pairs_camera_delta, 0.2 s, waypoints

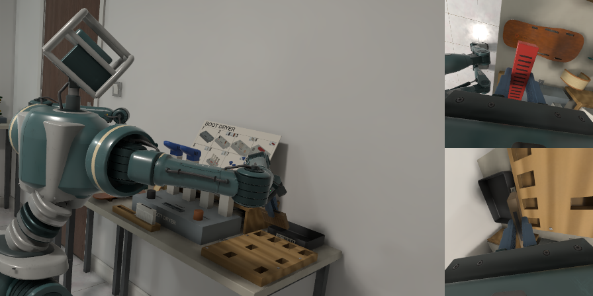R 170 214 1360, 28 81 52, -63 56 -53, 13. L -427 75 1640, -12 98 16, 68 -3 73, 27. Base. Camera 538, 11 -98 -16

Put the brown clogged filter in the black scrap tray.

R: position x=+39 y=+15 z=+37 rotation rx=+5.7 ry=+1.5 rz=-5.5 grip=-13 | L: position x=+0 y=+0 z=+0 grip=-27 | base forward=+0 left=+0 turn_left=+0.0
